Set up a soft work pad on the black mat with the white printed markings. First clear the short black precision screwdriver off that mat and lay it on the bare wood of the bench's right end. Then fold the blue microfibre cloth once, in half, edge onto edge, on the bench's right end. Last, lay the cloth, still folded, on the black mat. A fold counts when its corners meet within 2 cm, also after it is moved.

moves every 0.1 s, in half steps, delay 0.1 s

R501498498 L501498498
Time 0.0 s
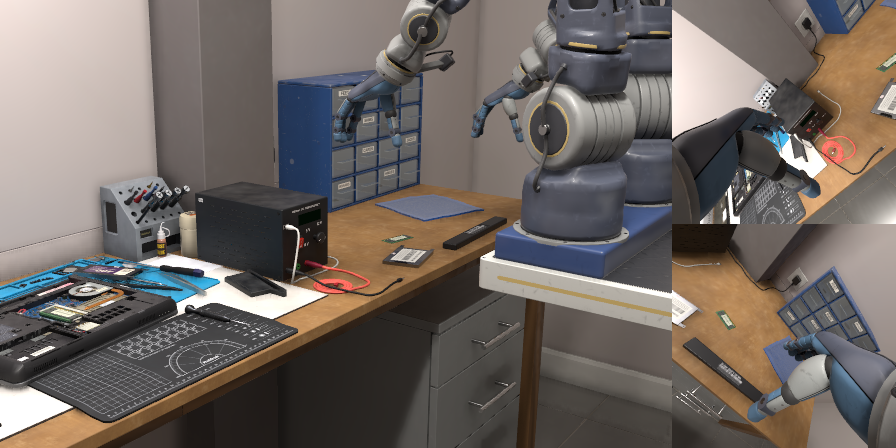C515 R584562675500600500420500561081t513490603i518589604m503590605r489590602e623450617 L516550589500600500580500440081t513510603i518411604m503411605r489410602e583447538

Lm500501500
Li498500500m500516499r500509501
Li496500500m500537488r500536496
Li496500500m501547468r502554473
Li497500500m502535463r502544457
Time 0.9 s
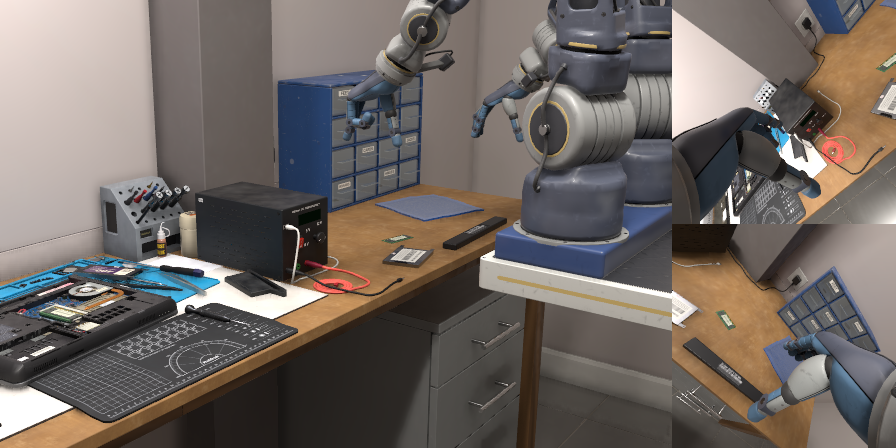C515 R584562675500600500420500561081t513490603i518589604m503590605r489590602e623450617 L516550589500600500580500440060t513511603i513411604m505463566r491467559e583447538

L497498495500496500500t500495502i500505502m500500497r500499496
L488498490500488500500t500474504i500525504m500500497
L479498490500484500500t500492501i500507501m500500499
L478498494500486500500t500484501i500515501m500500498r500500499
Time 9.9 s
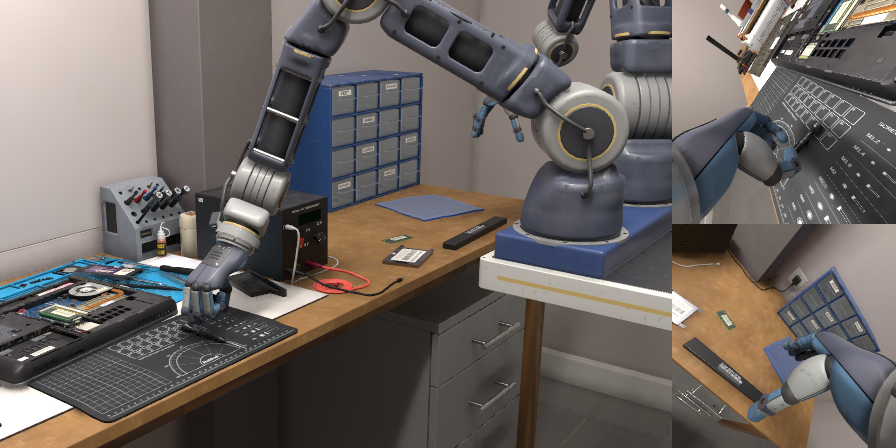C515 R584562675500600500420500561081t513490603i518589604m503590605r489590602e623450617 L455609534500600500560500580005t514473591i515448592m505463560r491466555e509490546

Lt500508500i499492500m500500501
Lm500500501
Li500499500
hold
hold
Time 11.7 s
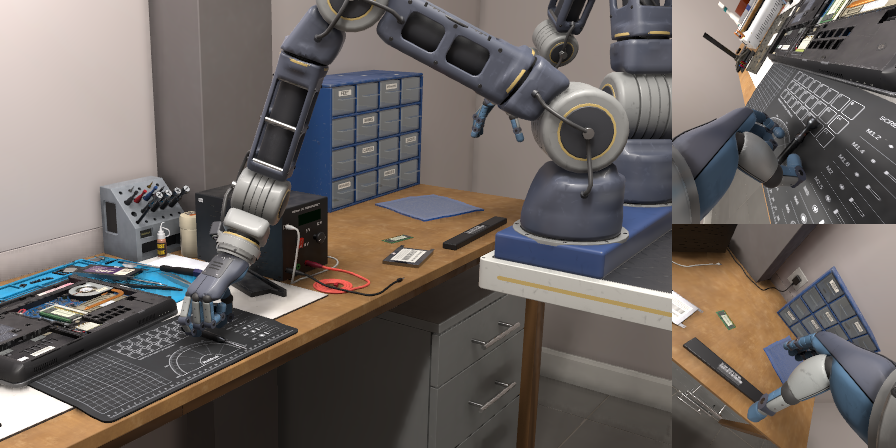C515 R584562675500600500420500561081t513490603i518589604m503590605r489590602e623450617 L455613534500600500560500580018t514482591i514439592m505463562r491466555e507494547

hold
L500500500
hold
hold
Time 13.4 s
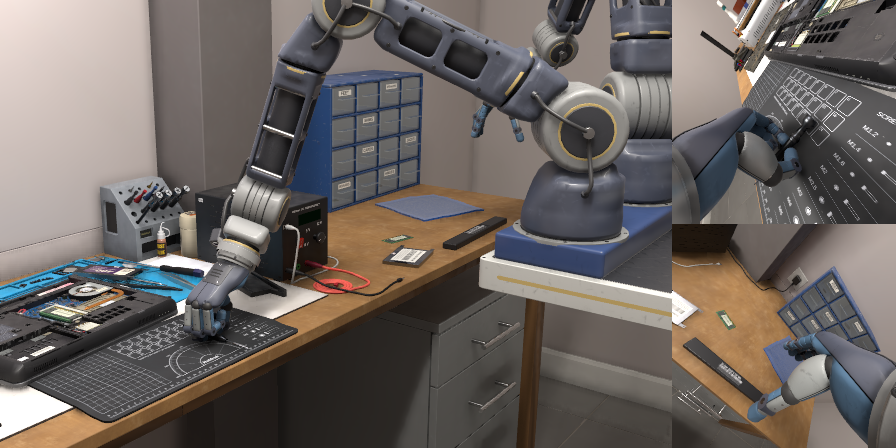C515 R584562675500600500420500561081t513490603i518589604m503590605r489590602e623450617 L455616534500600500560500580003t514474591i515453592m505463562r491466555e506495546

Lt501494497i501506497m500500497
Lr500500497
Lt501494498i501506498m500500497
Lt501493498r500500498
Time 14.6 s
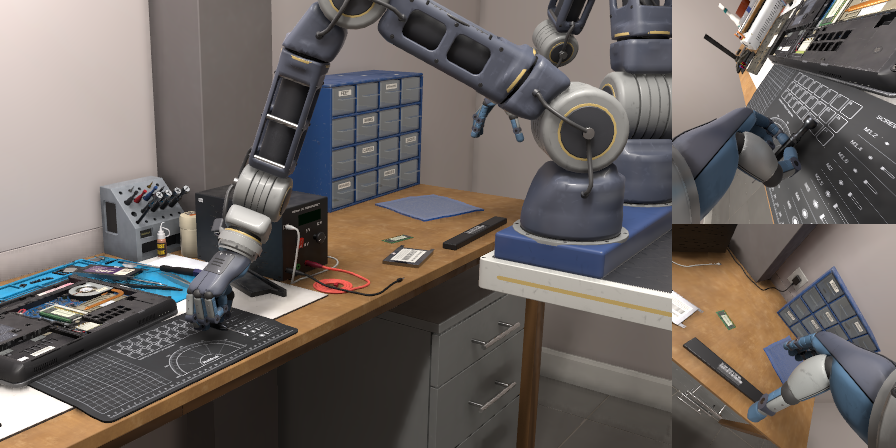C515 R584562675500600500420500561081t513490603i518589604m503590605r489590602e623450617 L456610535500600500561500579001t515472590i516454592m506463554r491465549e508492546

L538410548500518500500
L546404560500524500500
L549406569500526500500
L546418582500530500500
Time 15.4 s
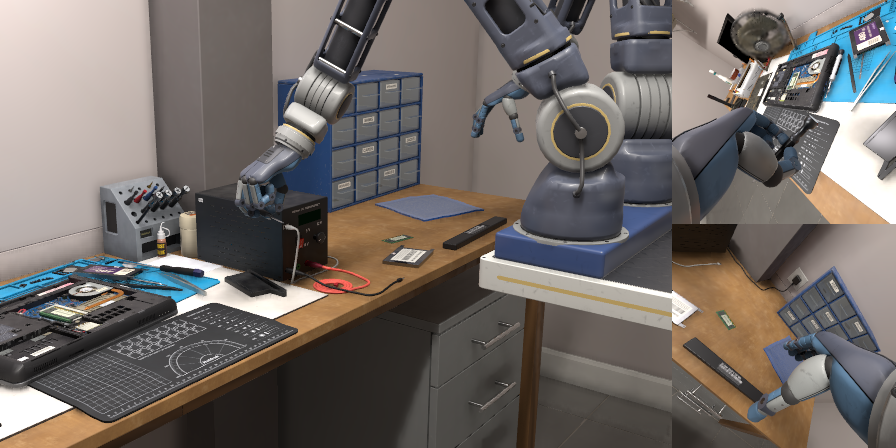C515 R584562675500600500420500561081t513490603i518589604m503590605r489590602e623450617 L473576568499600500588501548002t515472590i516454592m506462553r491465547e536464554

L538460618500538500500e531486516
L541468618500536500500
L544480617500536500500
L547490620500538500500
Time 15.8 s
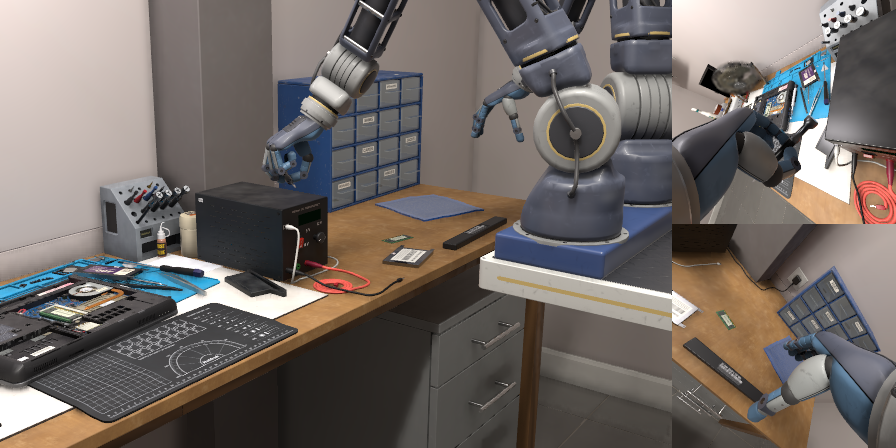C515 R584562675500600500421500561081t513490603i518589604m503590605r489590602e623450617 L482569594500600500598500521002t515472590i516454592m506462553r491465547e543460558

L550498620500536500500
L553502617503536500500
L553504617503536500500
L551506618500534500500e486524544
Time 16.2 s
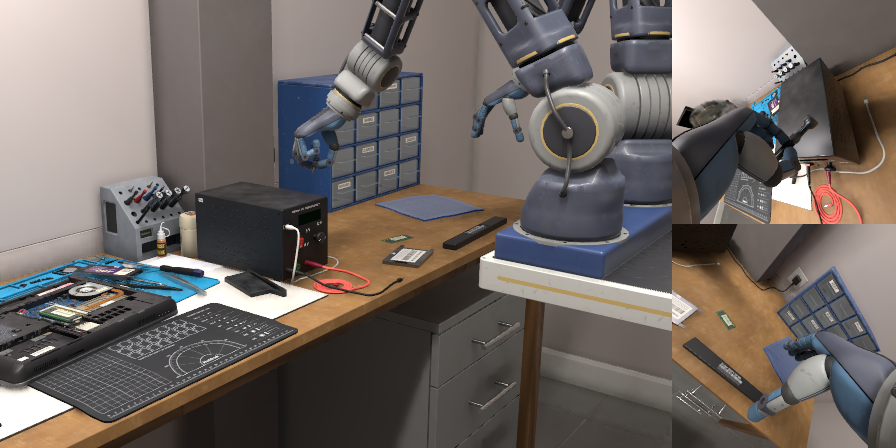C515 R584562675500600500420500561081t513490603i518589604m503590605r489590602e623450617 L493569621500600500600500493002t515472590i516454592m506462553r491465547e544462567

L551512618500532500500
L548524613500530500500
L546536611500526500500
L545546610502522501500
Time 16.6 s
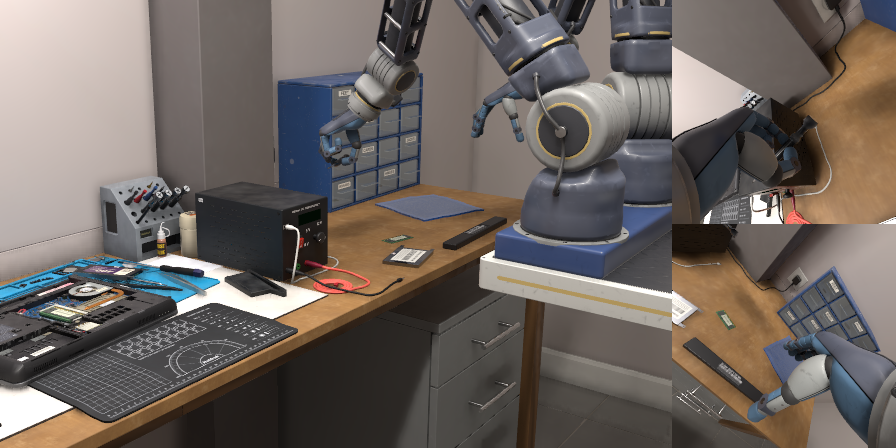C515 R584562675500600500420500561081t513490603i518589604m503590605r489590602e623450617 L503574647500600499595500470002t515472590i516454592m506462553r491465547e541468578

L545552607503520500500
L543554606501520498500
L543554606500520500500e493576573
L541558599502518501500e498580570
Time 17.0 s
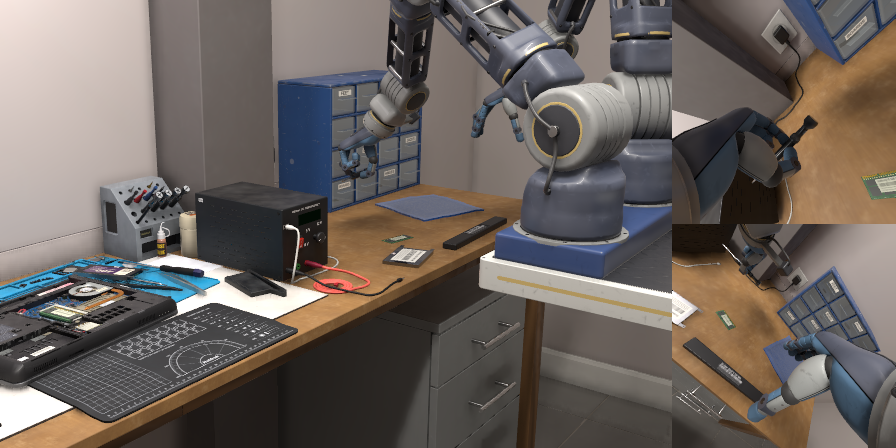C515 R584562675500600500420500561081t513490603i518589604m503590605r489590602e623450617 L513586671500600499589499455002t515472590i516454592m506462553r491465547e539482595

L537564585502514501500e506580563
L532572564502510501500
L526578543
L519574527
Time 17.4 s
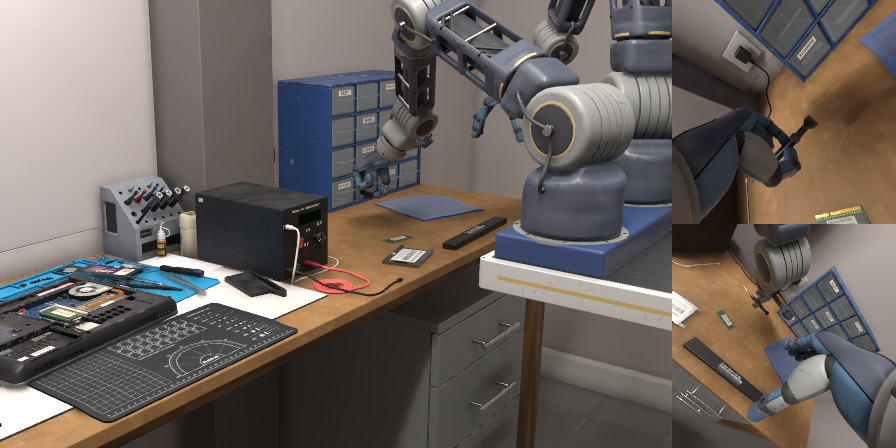C515 R584562675500600500420500561081t513490603i518589604m503590605r489590602e623450617 L521601688500600499585500447002t515472590i516454592m506462553r491465547e540500609

L513564516
L506548508
L502532501
L501520498
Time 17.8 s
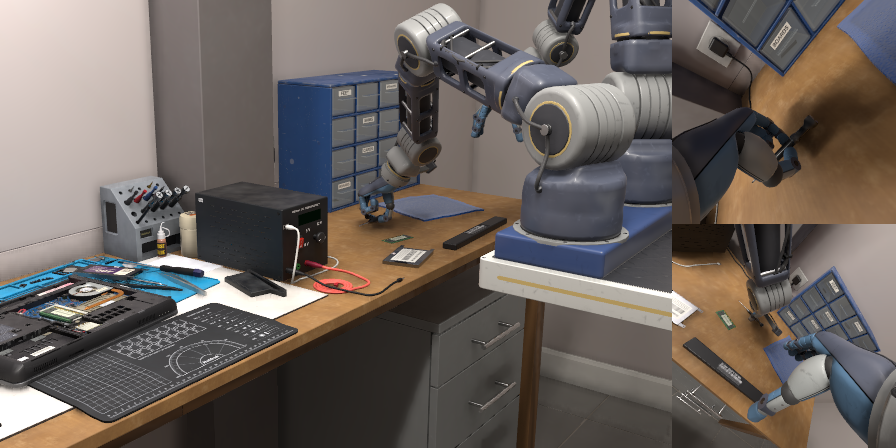C515 R584562675500600500420500561081t513490603i518589604m503590605r489590602e623450617 L523614692500600500585500447002t515472590i516454592m506462553r491465547e542512616

L501510498
L501504498
hold
L501498498500502500500
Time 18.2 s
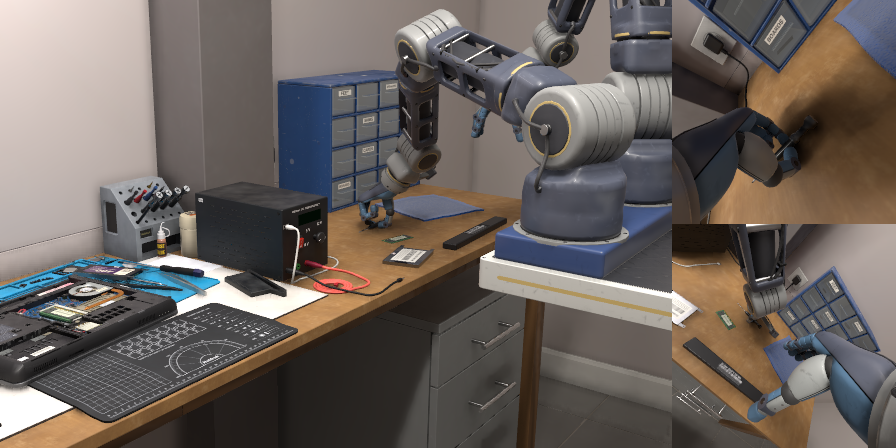C515 R584562675500600500420500561081t513490603i518589604m503590605r489590602e624450617 L523617692500600500585500447002t515472590i516454592m506462553r491465547e542514617

hold
Lt500495498i501505497r500499500
Lt500498499i500502499r500499500
Lt500501500i500499500r500501500
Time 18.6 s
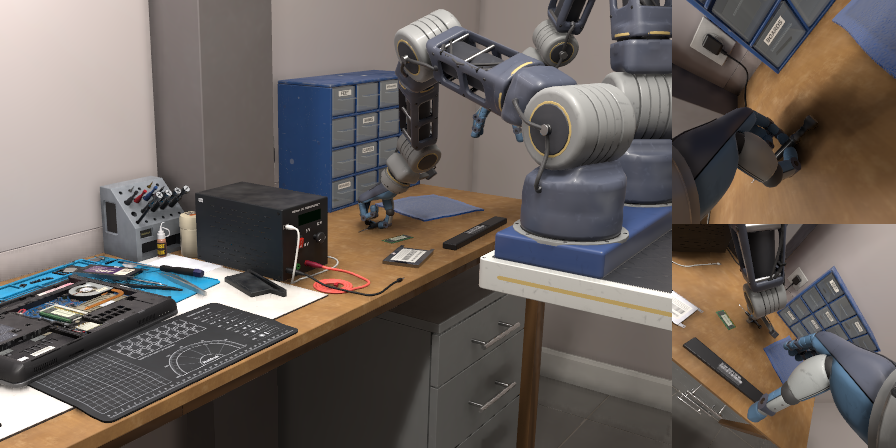C515 R584562675500600500420500561081t513490603i518589604m503590605r489590602e623450617 L523617692500600500584500446002t515473590i516454592m506462553r491464547e542514617

Lt500503500i499497500r500501500
Lt500506501i499495500
Lt500508500i499489499m500501504r500501504
Lt500504500i499491500m500502506
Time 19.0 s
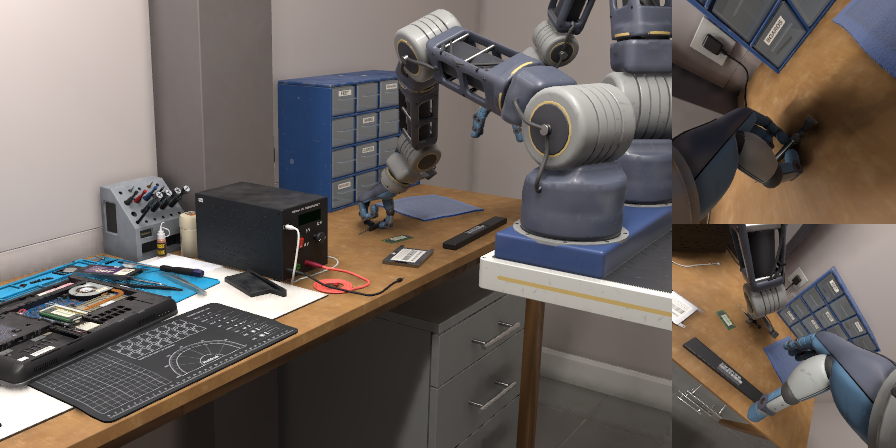C515 R584562675500600500420500561081t513490603i518589604m503590605r489590602e623450617 L523617692500600500585500447009t514477591i515450592m506462553r491465547e542514616

Lt500500499i500495500m500502506r500501506
Rt500504501i500496501m500496500r500496500 L501496498t500498500i500499500m500500505r500500505
R501502508500508500500t500511503i500494502 L501488498t500498500m500500504
R497508521500516500500t500503501i500497501m500496500r500496500 L501474498r500500502
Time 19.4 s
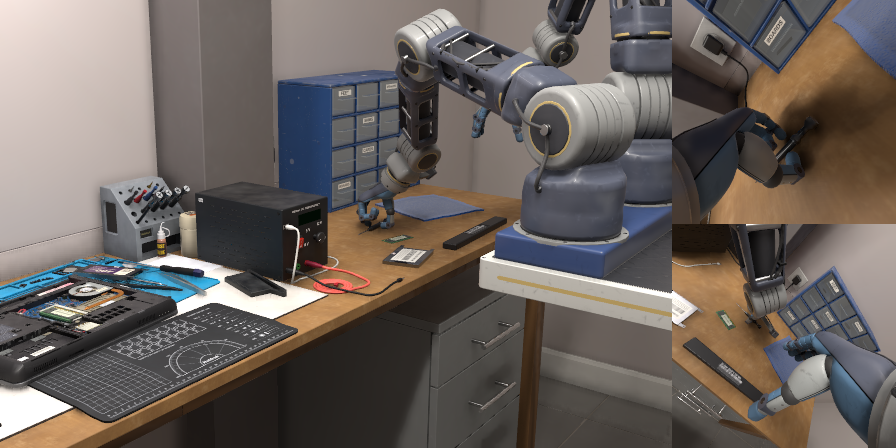C515 R584562675500600500421500561081t513492604i518587605m503588605r490588602e623450617 L523616692500600500584500446013t514479590i515443592m506464560r491466554e542514616

R496516539500528503500t500504500i500495500m500495500r500495500 L500454497
R493522554500540503500i500491499m500495500r500495500e468514541 L502438494e493458481
R492524562499546502500t500503499i500493499m500495500r500495500e443518538 L509436484500502500500
R490524563500548500500t500507499i500495498m500491500r500491500e424522532 L513440469500506500500
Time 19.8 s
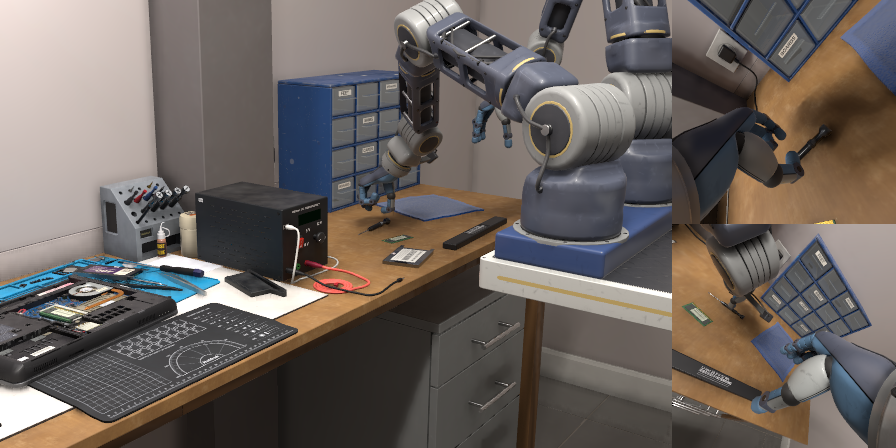C515 R582567685499600499438500578069t513498605i517577607m503582605r490582602e620452624 L523606691500600500584500446012t514478590i514443592m506464562r491466555e542508614

R493526566500550500500t500504501i500503500m500498500r500494500e410528528 L522450450500510500500
R494526569500550503500t501518500i500494501m500493500r500493500e401536523 L529460435500512500500
R491526569500552503500t500505500i500495500r500495500e398544520 L534466427500514500500
R491526569502552501500t500508499i500491499m500491500r500491500e401550517 L535468422498514499500
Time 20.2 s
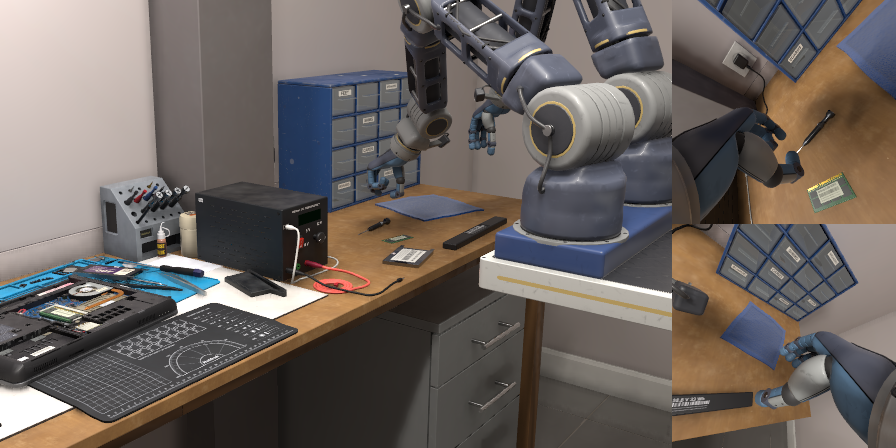C515 R580573700498600498471501596053t513509605i518574606m503575605r490573602e602458630 L528596680499600500580501440012t514478590i514443592m506464562r491466555e542493606

R491526569502550501500i500492499m500489500r500495500e406556520 L537470421498514499500
R491528569502550501500i500495500r500495500 L535470422500516500500
R491528569502552501500t500503500i500495500r500495500 L534470427500514500500
R492528567502552501500t500504500i500495500m500496500r500495500 L532474432498512499500
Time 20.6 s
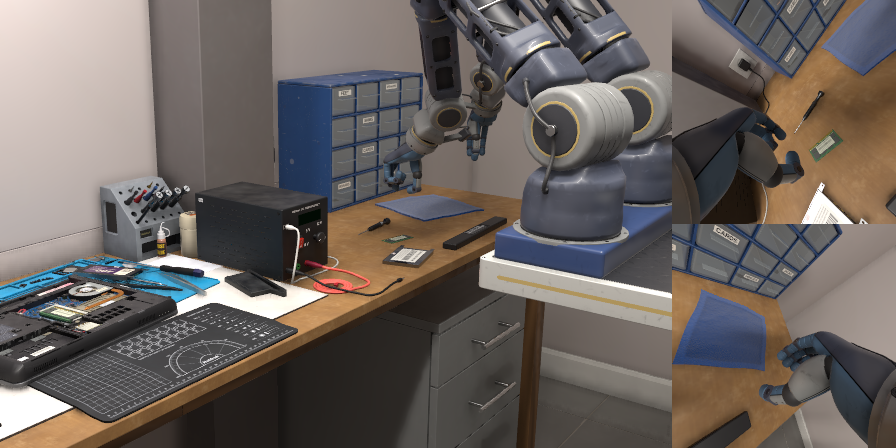C515 R578580715496600500510501599039t513513604i517565605m503564605r490566602e582470635 L536590663499600501572501431012t514478590i514443592m506464562r491466555e543480596

R492528567502550501500r500496500 L523480449498510499500
R491530566502548501500t500502500i500499500m500499500e472564545 L515486468500508500500
R493534563502546501500t500511498i500494499m500496499e487562552 L509492484
R494538559503544503500t500502500i500499500m500499500e493564554
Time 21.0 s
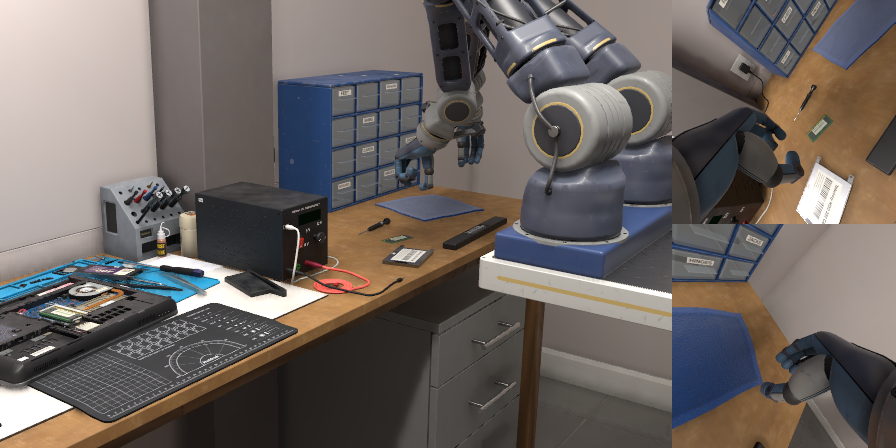C515 R576586730496600502546500589032t513516604i517561605m503561605r490562602e572484643 L540586653500600500567500426012t514478590i514443592m506464562r491466555e544472588

R493542554503542503500t500507499i500496499m500498499e498568557
R493544554502540501500t500497501i500502501m500502501e507572559
R492542552502538501500e513574559
R494540547502534501500e518574555
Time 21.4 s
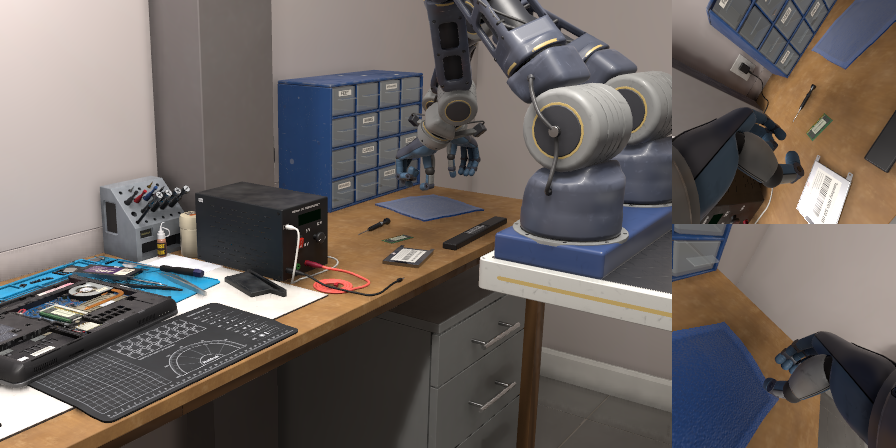C515 R574596743496600504572500570026t513521604i517559605m503560605r490561602e572499655 L541586653500600500568500426012t514478590i514443592m506464562r491466555e545472587

R496530536502526501500i500501500e519560543
R499518523502518501500t500499500e513542527
R499506510
hold
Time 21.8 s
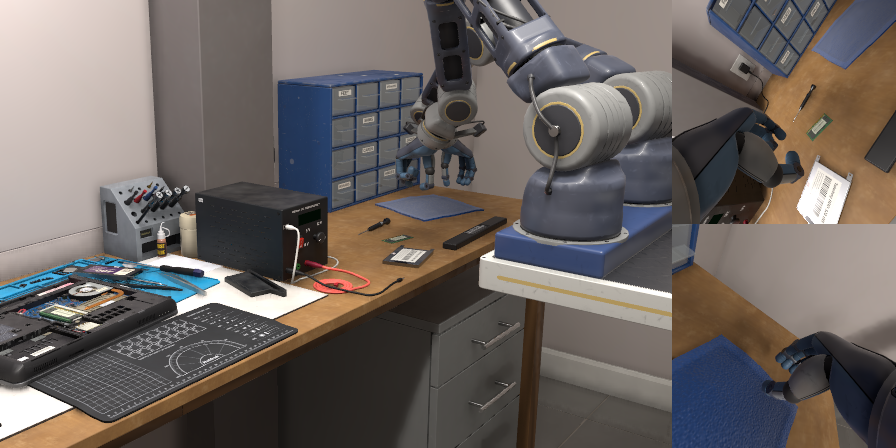C515 R573602750496600506583500556030t513519604i518560606m503561606r490561602e576511665 L541586653500600500568500426012t514478590i514443592m506464562r491466555e545472588

R500496497500500500500
hold
hold
R501498498
hold
hold
R503496497
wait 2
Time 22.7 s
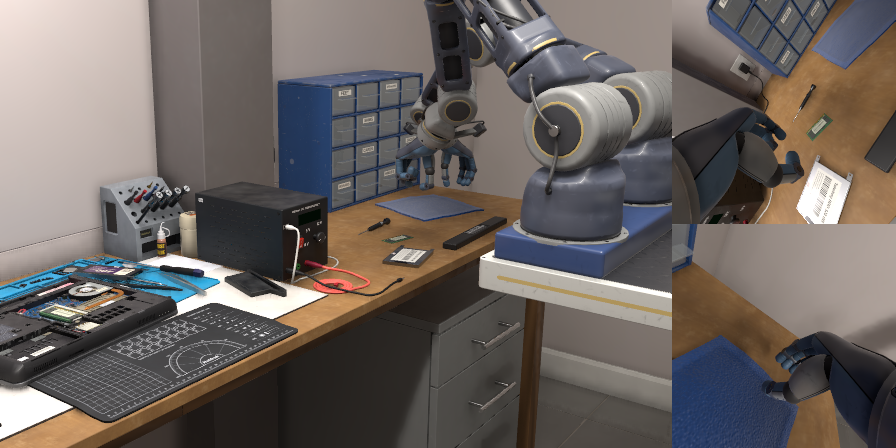C515 R573602750496600506583500556030t513518604i518560606m503561606r490561602e576512665 L541586653500600500568500426012t514478590i514443592m506464562r491466555e545472588

hold
R500512500
R499526502e509522513
R499536502e516526519
R500538500e514528517
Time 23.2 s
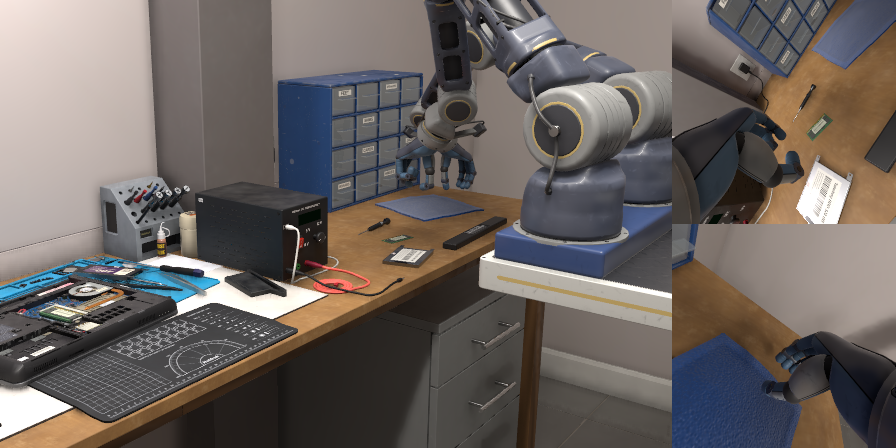C515 R573605750496600506583500556030t513518604i518560606m503561606r490561602e577514666 L541586653500600500568500426012t514478590i514443592m506464562r491466555e545472588

R498532499e508524512
R500522500e506518508
hold
R501500498
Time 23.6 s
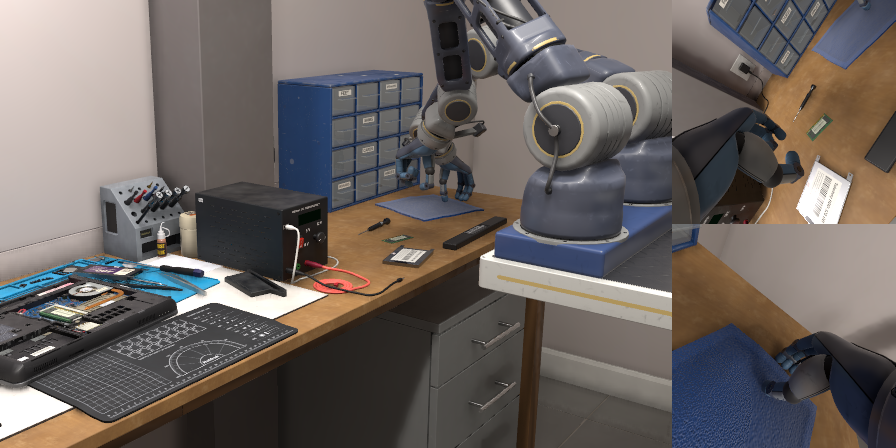C515 R573612750496600505583500556030t513518604i518560606m503561606r490561602e579519669 L541586653500600500568500426012t514478590i514443592m506464562r491466555e544472588

Rm500500499
hold
R501498498t500505500i500494500m500494500r500495500
R501500498m500495500
R501502498t500505500i500494500m500495500r500495500
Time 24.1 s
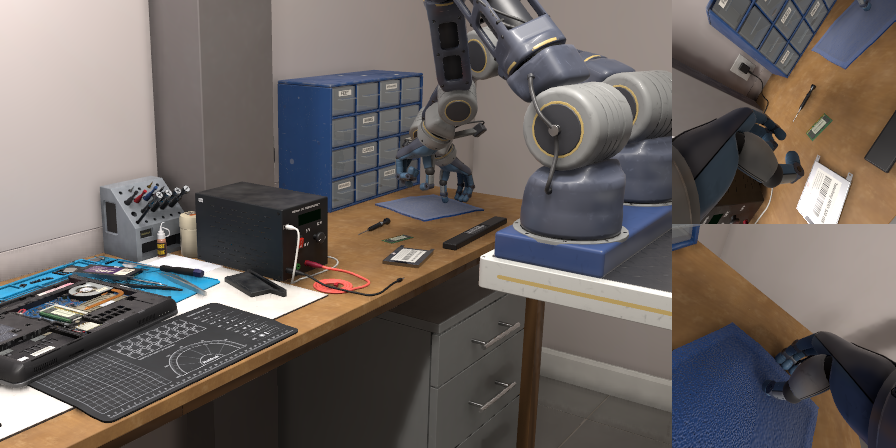C515 R573613751496600506583500556025t513520604i517558606m503558605r490559602e579519670 L541586653500600500568500426012t514478590i514443592m506464562r491466555e544472588

R501502498t500504500i500494500m500495500r500495500
R501502498t500504500i500494500m500495500r500495500
Rt500504500i500494500m500495500r500495500
R501504498t500505500i500493500m500495500r500495500
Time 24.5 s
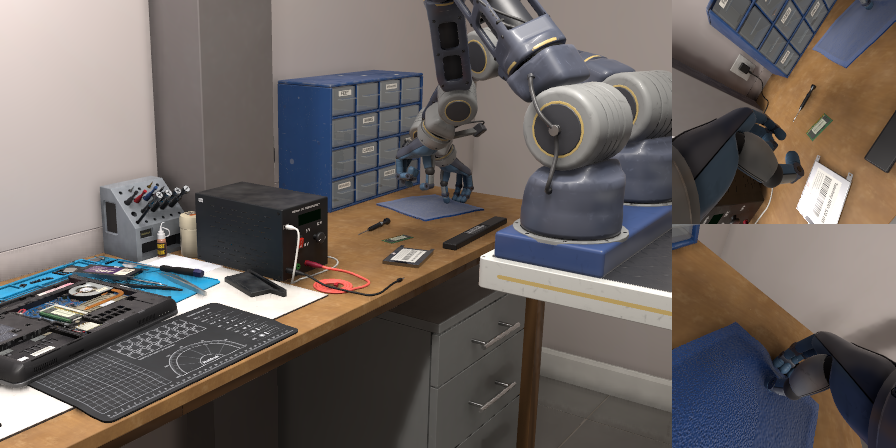C515 R573613751496600506583500556014t513524605i517551606m504552605r490553602e579519670 L541586653500600500568500426012t514478590i514443592m506464562r491466555e544472588

Rt500505500i500493500m500495500r500495500
Rt500506500i500493499m500496500r500494500
Rt500506500i500492498m500496500r500494500
Rt500507499m500496500r500494500
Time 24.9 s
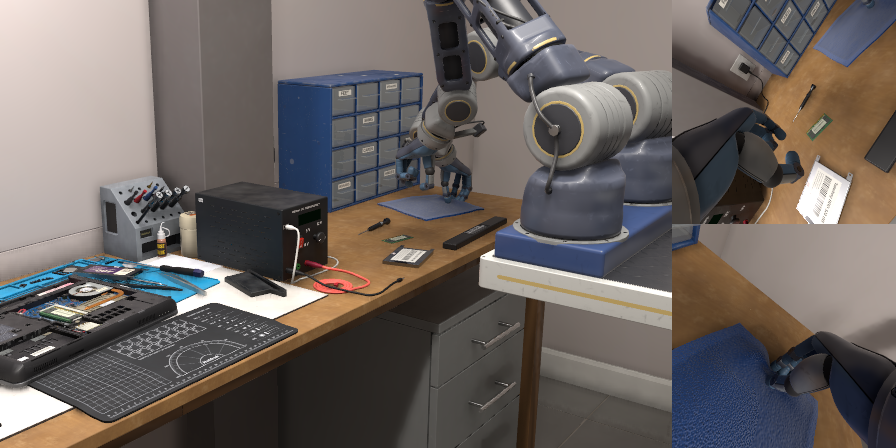C515 R573613751496600506583500556005t512528605i518544606m504546605r490547603e579520670 L541586653500600500568500426012t514478590i514443592m506464562r491466555e544472588

Rt500503499m500495500r500494500
Rm500495500r500494499
Ri500498499m500494500
Rt500505499i500498499m500498499
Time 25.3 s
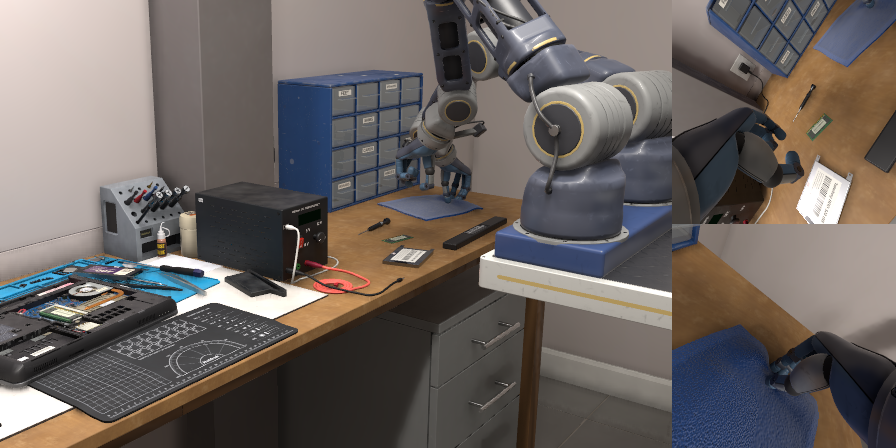C515 R573613751496600506583500556003t512527605i518542605m503543606r489539602e579520670 L541586653500600500568500426012t514478590i514443592m506464562r491466555e544472588

Rt502522492i498489495m500495496
Rt505538481i497480489m501491493
Rt507546470i497474484m501487492
R501506496
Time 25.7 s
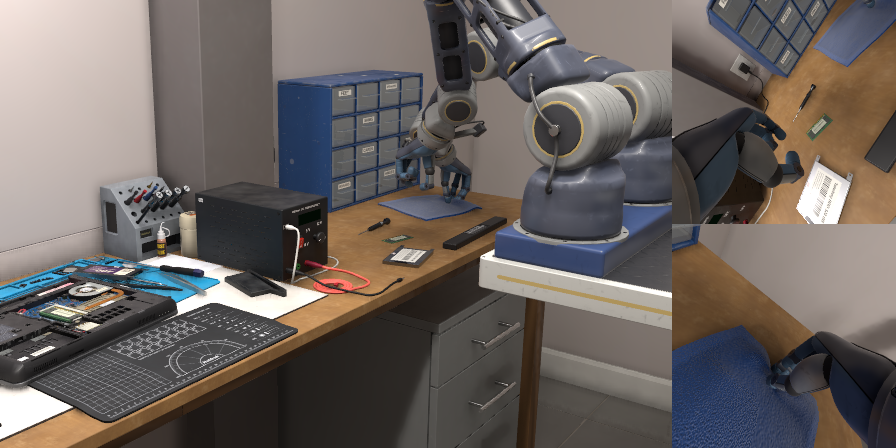C515 R573613751496600506583500556000t512529605i516541605m503541604r490538602e579520670 L541586653500600500568500426012t514478590i514443592m506464562r491466555e544472588

hold
hold
R498494496
R495486493
R488472490503498500500e503476497
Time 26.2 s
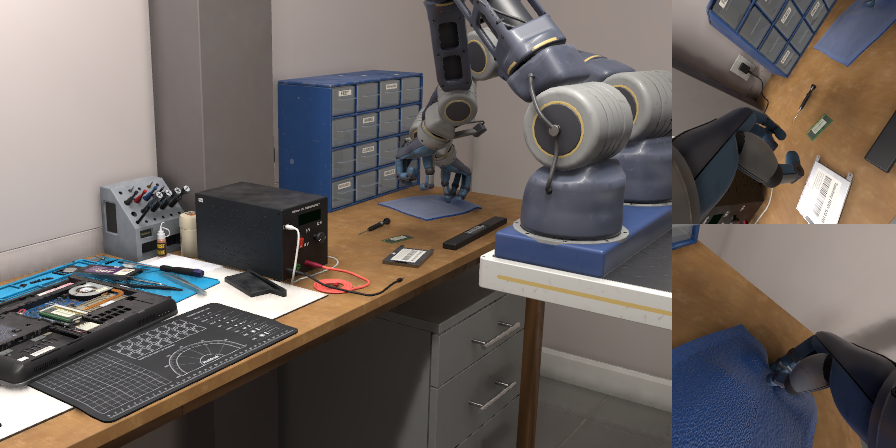C515 R573613751496600506583500556000t513530605i518541605m504542605r490538602e579519670 L541586653500600500568500426012t514478590i514443592m506464562r491466555e544472588

R482454487
R476448482503498500500
R467452477504496498500
R458460472504496498500
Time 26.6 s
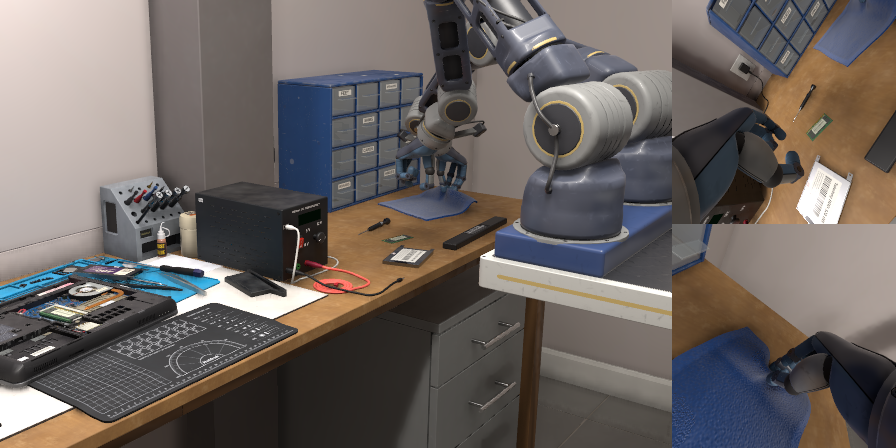C515 R569605748496600507582499557000t513530605i518541605m504542605r490538602e579512667 L541586653500600500568500426012t514478590i514443592m506464562r491466555e544472588

R457472468504496498500
R452488467505496497500
R452502467507496498500
R454516468506494500500
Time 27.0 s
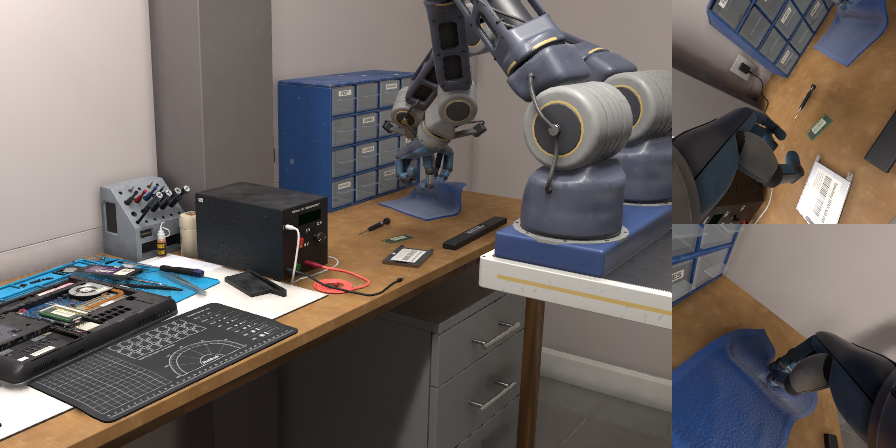C515 R559599742498599511580495559000t513530605i518541605m504542605r490538602e573507661 L541586653500600500568500426012t514478590i514443592m506464562r491466555e544472588

R458528469504494498500
R463536473504496498500e466532481
R469538478e469536484
R479528485503498500500e481526491
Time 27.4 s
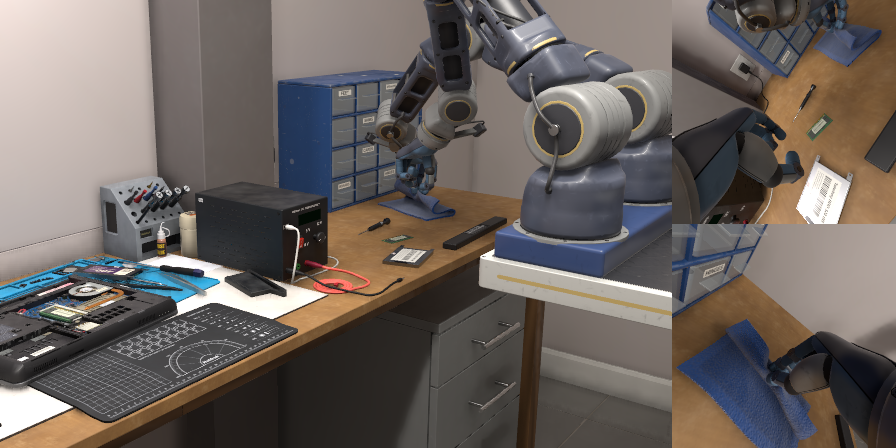C515 R549605736498599514578492562000t513530605i518541605m504542605r490538602e566511657 L541586653500600500568500426012t514478590i514443592m506464562r491466555e544472588

R489518491t506543473e488518495
Rt504533482i498482490m500494496r499505501e496510499
Rt501510495i499501498m499507499r499513502
Rt499492500i500515501m499515501r499520502
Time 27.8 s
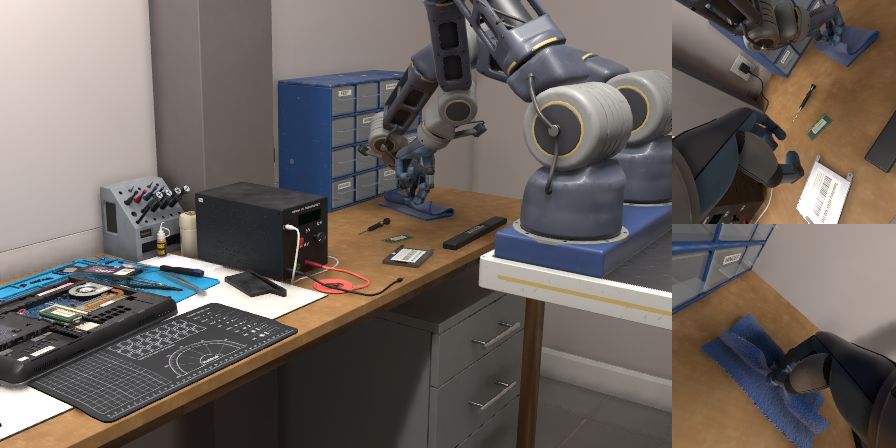C515 R546610734499599516577491563000t513530605i518542606m504542605r489539602e563515655 L541586653500600500568500426012t514478590i514443592m506464562r491466555e545472588

R501498498t500489500i500516499m499516500r500514500
Rt500486501i500515499m500512501r501509499
Rt500493500i500506499m500504500
Rt500498500i500501500
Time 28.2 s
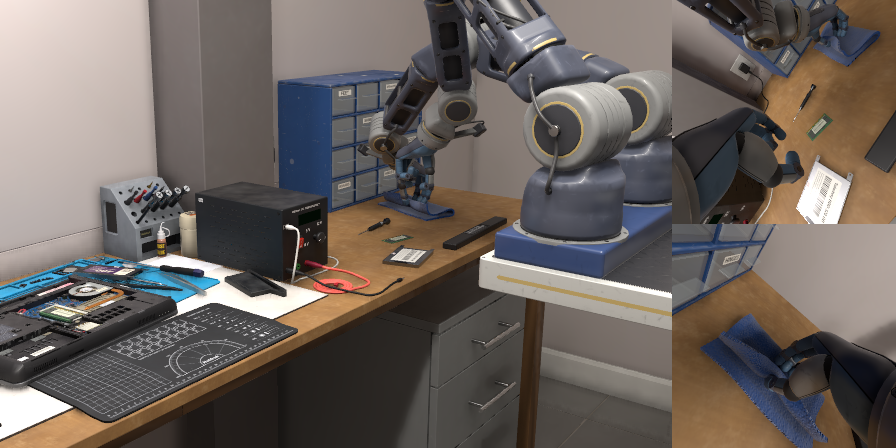C515 R546610734499599516578491563023t513522604i518558605m503558605r489557603e563515655 L540586653500600500568500426012t514478590i514443592m506464562r491466555e545472588

R500498497t500501500i500498501
R494496495502500501500
R489494491i500499500
R483488486503500503500
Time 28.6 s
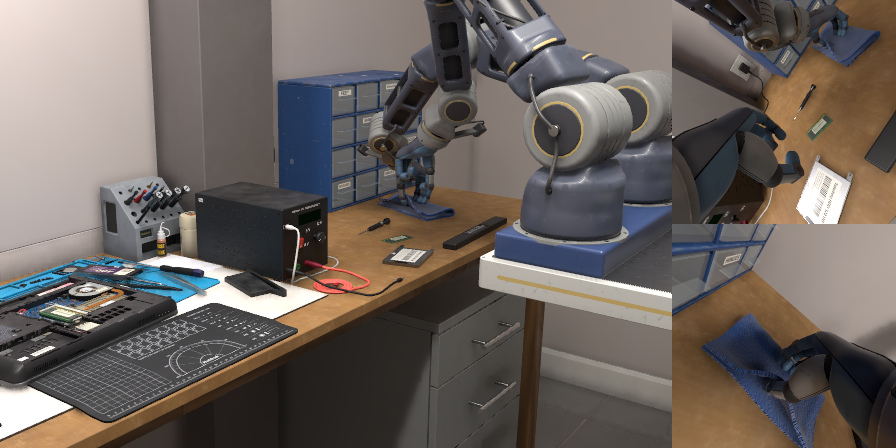C515 R545610733498599516578491563026t513520604i518558605m503559605r489559603e563515655 L541586653500600500568500426012t514478590i514443592m506464562r491466555e545472588

R480480483506500505500t500498500i500502500m500502500r500502500
R482468484506498505500
R485462487506498505500t500498500i500502500
R491466492
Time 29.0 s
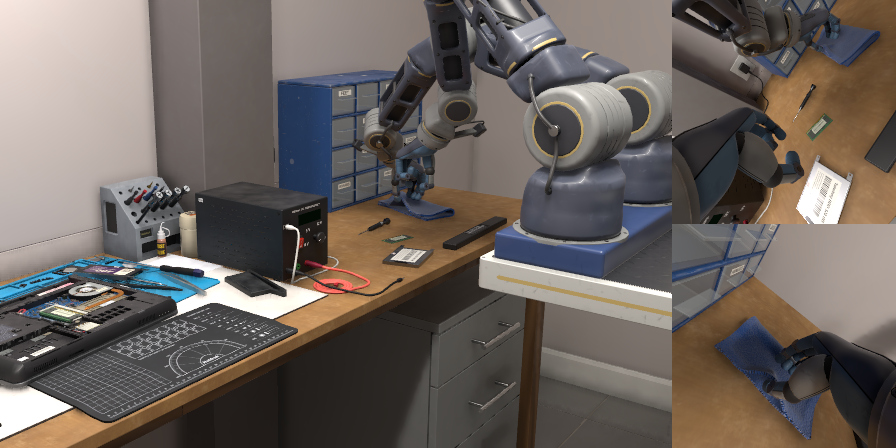C515 R541606730495598519577492563028t513519604i518559605m503560605r489560603e562511652 L541586653500600500568500426012t514478590i514443592m506464562r491466555e545472588

R497476495503500503500
R500486497
hold
hold
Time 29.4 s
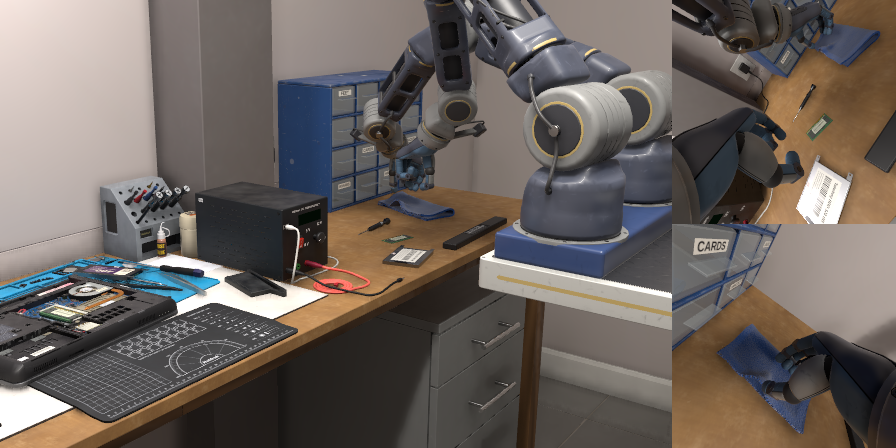C515 R540601729493597522577492563029t512518604i518560605m503560605r489561603e562507650 L541586653500600500568500426012t514478590i514443592m506464562r491466555e545472588

hold
Lt500500501i500499502m500500501
Lt500505507i500492509m499499510
Lt500517513i501480513m498490527
Lt500526512i503474510m499465539
Lt499525506i504478503m500454532
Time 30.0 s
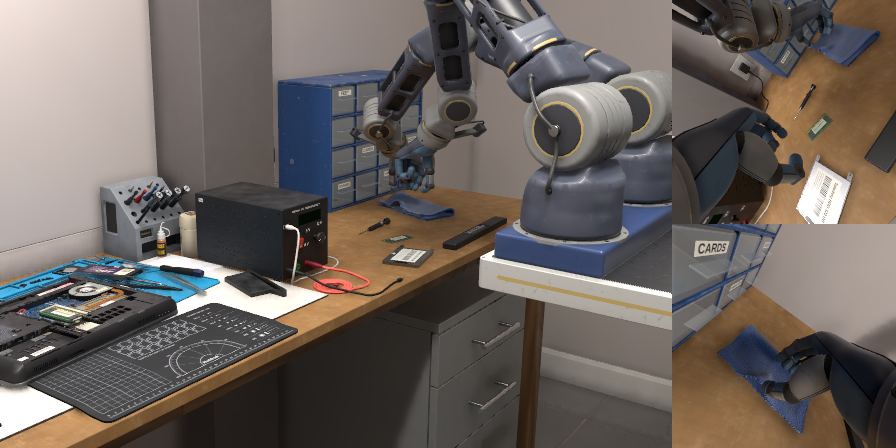C515 R540601729493597522577492563029t512518604i518560605m503560605r489561603e562507650 L540586653500600500568500426023t514484598i514434601m505463574r491466555e545472588

Lt498517500i505488500m501462516
Li503495499m502475502
Lm501488499
hold
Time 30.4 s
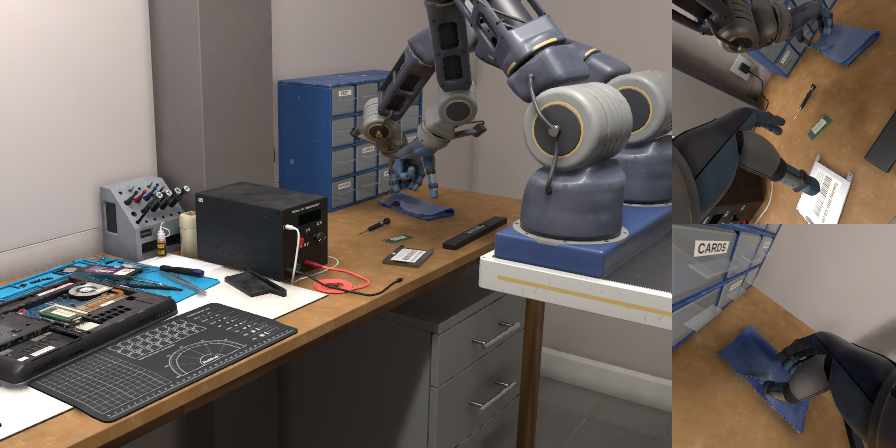C515 R540601729493597522577492563029t512518604i518560605m503560605r489561603e562507650 L540586653500600500568500426081t513509604i519411604m505416606r491466555e545472588

R503498500 Lt500497501i500504501m500503500
R513490506498498499500 L505502512m500504500
R528480514497496500500 L508508531500502500500t500492501i500507501m500504500
R550464525494490500500 L514514551500504500500i500506500m500505500
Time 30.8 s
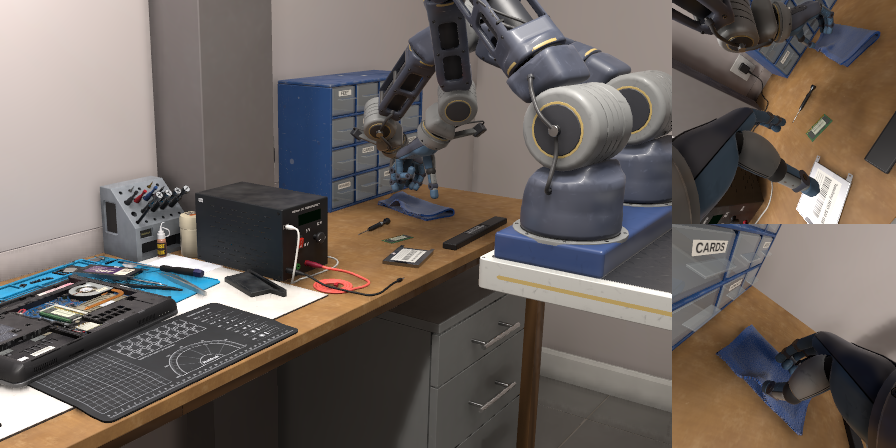C515 R541600730494598521577492563029t512518604i518560605m503560605r489561603e562506650 L541586654500600500567500426081t512508604i520414605m505414605r491466555e545473589

R571450535493484499500e547448519 L515516568500504500500t500496501i500502500m500502500
R589444537491480498500e558438516 L520518575500504500500t501482501i500508501m500510500r500500499
R600446531491474498500 L518520577500504500500t500492500i500505500r500500501
R611450522491470495500 L518520577502504501500t500494499m500506500
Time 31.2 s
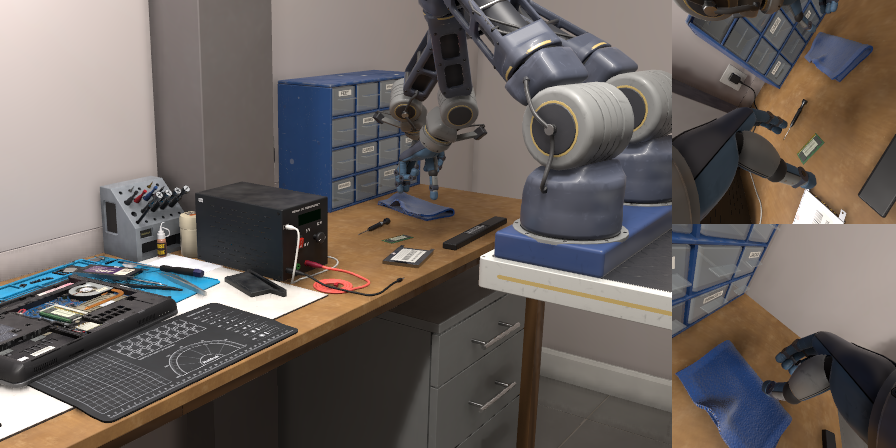C515 R555591737492599515569495572029t512518604i518560605m503560605r489561603e572495653 L544590668500600500565500424067t513499606i519420606m505419605r491466555e545480598

R614452514491466495500 L518518577502506501500i500506500m500505500r500500501
R617454511491464495500 L518518577500506500500t500499499i501504500m500505500
R617454508492464493500 L520518575500504500500t500497500i501504500m500505500
R616458500494464495500 L518518574502504501500t500496500i500504500m500505500
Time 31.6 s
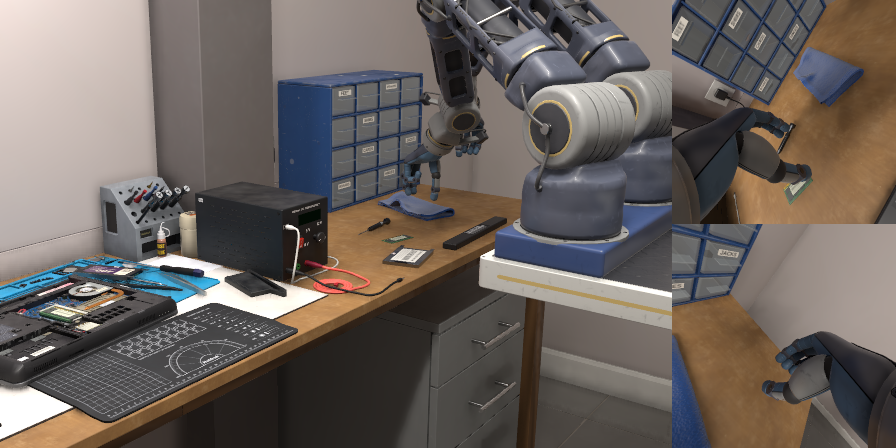C515 R580581741493600506549498587029t512518604i518560605m503560605r489561603e591481656 L548595685500600499562499422052t513493605i520428606m505428605r491466556e548490608

R614462490495464496500 L517518575502506501500t500496500i500504500m500504500
R612466478497464495500 L517520575t500494500r500500499
R608470467498464493500 L520520575501504498500t501482497i499509499m500509498r500500498
R597476465500466494500 L518516571503506500500t500495499i500503499m500503499r500500499
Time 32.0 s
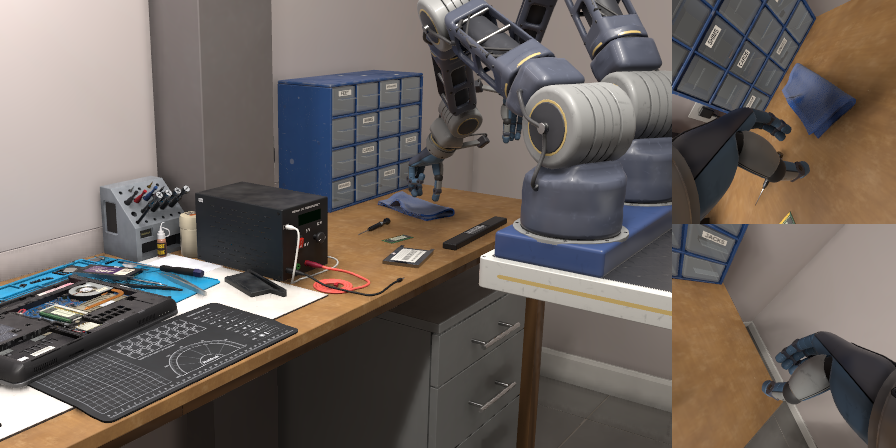C515 R605573739496600501523500597029t512518604i518560605m503560605r489561603e612470654 L551600702500600499560500420043t513488605i520432606m505433605r491466556e552503617

R585480465500470497500e593476478 L515514566t500505500i500499500m500499500r500500501
R570482471500476497500e595484479 L513518559502504501500r500500501
R552486479500482497500e584492483 L512522547
R533490486498490499500e557498489 L505524531
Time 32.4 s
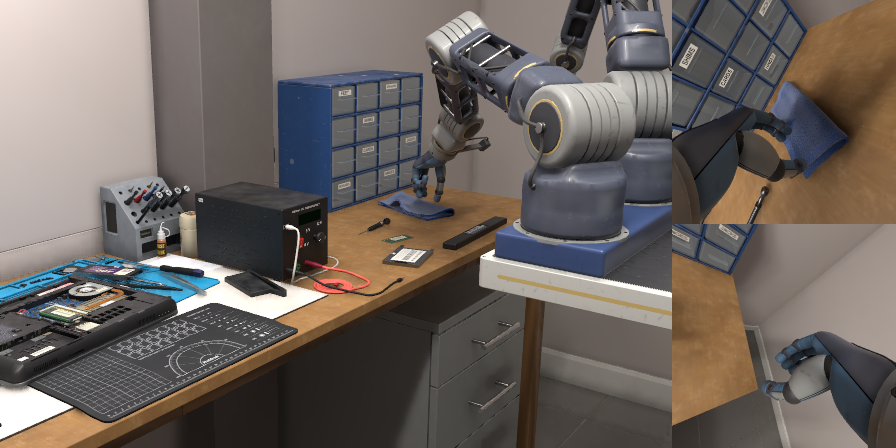C515 R624568732499600501500499600029t512518604i518560605m503560605r489561603e631464648 L555604717500600500557500418039t513486604i520434605m505434605r491466555e557517624

Re525500495 L502526513
R503498497500498500500 L502524501
L501518498
L501510498
